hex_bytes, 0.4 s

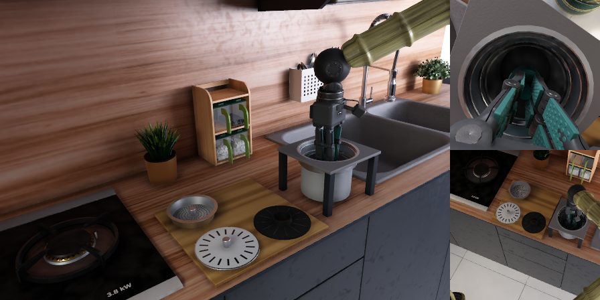R 252 388 854, 0 100 0, -69 0 -72, 13. Camera 507, -2 39 92, 100 6 0

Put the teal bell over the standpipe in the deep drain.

8058079C57FA7F782AFC0
